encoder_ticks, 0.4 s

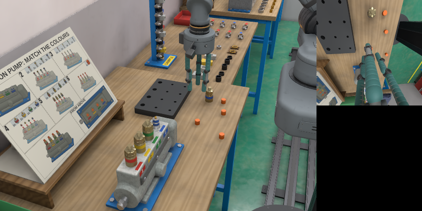R joints 85 -99 33 108 -11 45 52, 422 -70 894, 0 1 -100, -77 -63 -1, 41. Torso joints 750. Base. Camera 182 950 1512, 30 -78 -56, -94 -34 -3
3021,922,2424,3278,1924,2560,2638,41,750,0,0,2048

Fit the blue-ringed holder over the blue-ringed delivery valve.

3111,988,2477,3297,1941,2480,2322,41,750,0,0,2048
